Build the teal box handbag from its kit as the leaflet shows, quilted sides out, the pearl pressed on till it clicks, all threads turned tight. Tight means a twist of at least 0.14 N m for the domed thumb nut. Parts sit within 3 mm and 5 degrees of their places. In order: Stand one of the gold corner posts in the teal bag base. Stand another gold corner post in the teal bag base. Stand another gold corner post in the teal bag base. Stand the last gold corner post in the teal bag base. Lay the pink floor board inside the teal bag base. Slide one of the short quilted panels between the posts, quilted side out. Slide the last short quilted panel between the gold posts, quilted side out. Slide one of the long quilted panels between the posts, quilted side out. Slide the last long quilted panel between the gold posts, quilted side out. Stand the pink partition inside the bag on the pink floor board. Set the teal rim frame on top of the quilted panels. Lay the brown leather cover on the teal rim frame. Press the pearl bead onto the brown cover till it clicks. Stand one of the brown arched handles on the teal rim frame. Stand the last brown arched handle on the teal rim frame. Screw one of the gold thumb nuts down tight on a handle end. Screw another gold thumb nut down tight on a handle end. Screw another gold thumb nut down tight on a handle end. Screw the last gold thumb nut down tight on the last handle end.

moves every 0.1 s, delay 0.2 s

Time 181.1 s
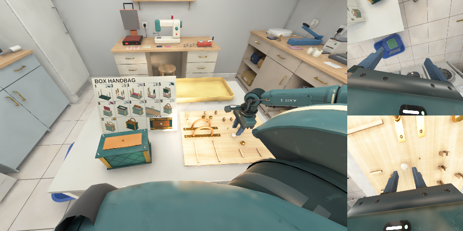C545 R585630352500600499495501600038e620536298 L367540284501600500460501408110e379506213 E471546

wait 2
R500502500
R499505499500501500500
R499511499
R499516499
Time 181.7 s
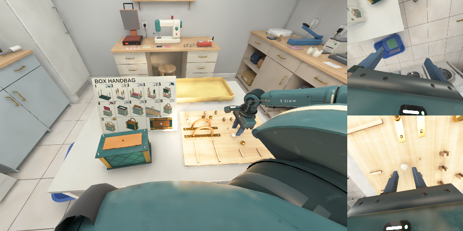C545 R585630352500600500495500600038e620536299 L367540284501600500460501408110e379506213 E471546

R500518499
R500518499501500501500
R500513500
R500507500500500500500
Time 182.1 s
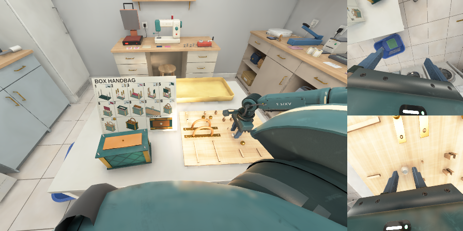C545 R585636351500600499496501600038e619537301 L367540284501600500460501408110e379506213 E471546

R500502500
hold
R500500500500500500462
hold
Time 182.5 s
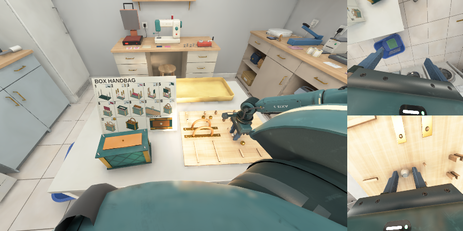C545 R585640351500600500496500600038e618538303 L367540284501600500460501408110e379506213 E471546

hold
hold
hold
hold
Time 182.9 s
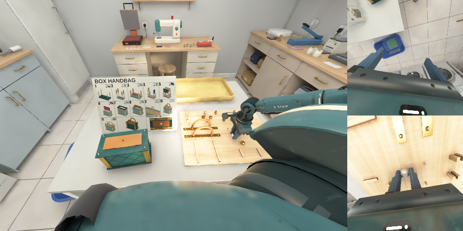C545 R585640351500600500496500600021e618538303 L367540284501600500460501408110e379506213 E471546

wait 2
R500497500
R500492500
R499481500
R497470500
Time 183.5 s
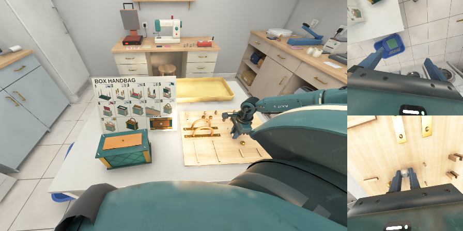C545 R585639351500600500496500600020e618538303 L367540284501600500460501408110e379506213 E471546

R491461501e507496486
R482457503e505499491
R467454504500499500500e499501503
R452454505e492502516
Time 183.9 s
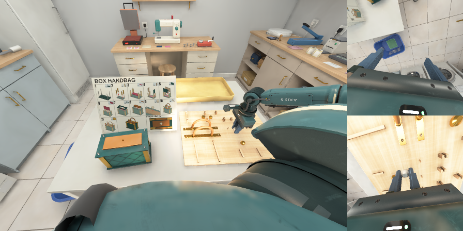C545 R582625352500600500496500600020e621535298 L367540284501600500460501408110e379506213 E471546

R442460504500498500500
R437467503
R436478501499498500500
R436489499e467504543
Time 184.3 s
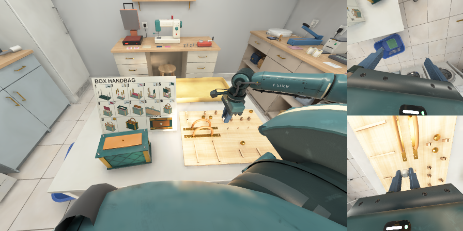C545 R561607353500600501493499600020e618537303 L367540284501600501460501408110e379506213 E471546

R436496497500498500500e463502541
R437499495
R437500492500499500500
R438500490500498501500
